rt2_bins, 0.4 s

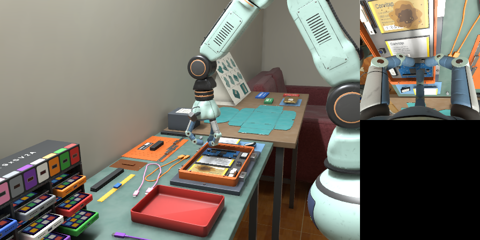R 364 -17 71, -6 0 -100, 79 -61 -5, 25, tips 0 -21 133, 18 10 133, -17 10 133. Base. Camera 43 994 445, 37 -89 -26, -93 -37 -3

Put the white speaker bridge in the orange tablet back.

0 74 177 128 123 129 77 210 128 128 128 128 128 128 128 128 128 128 128 128
